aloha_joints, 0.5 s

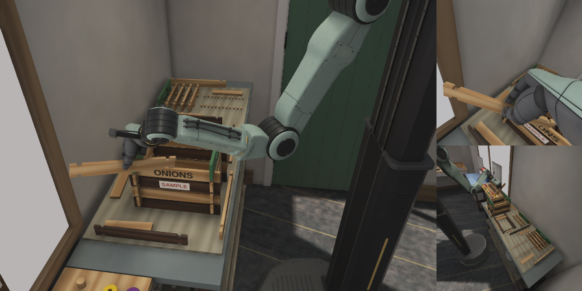R joints -24 23 95 -46 -100 92, 681 99 287, 39 1 -92, 22 -97 8, 0, tips 20 45 148, 23 68 149, 8 52 78, -13 45 71. Torso joints 838. Base. Camera 406 943 948, 1 -81 -58, -100 -1 -1
[-0.425, 0.402, 1.663, -0.801, -1.754, 1.613, 0.00, 0.020, 0.045, 0.148, 0.023, 0.068, 0.149, 0.008, 0.052, 0.078, -0.013, 0.045, 0.071, 0.838, 0.000, 0.000, 0.000]

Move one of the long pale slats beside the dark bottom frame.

[-0.171, 0.215, 1.983, -0.559, -1.501, 1.115, 0.00, 0.022, 0.061, 0.143, 0.025, 0.054, 0.144, 0.008, 0.052, 0.079, -0.013, 0.045, 0.071, 0.838, 0.000, 0.000, 0.000]
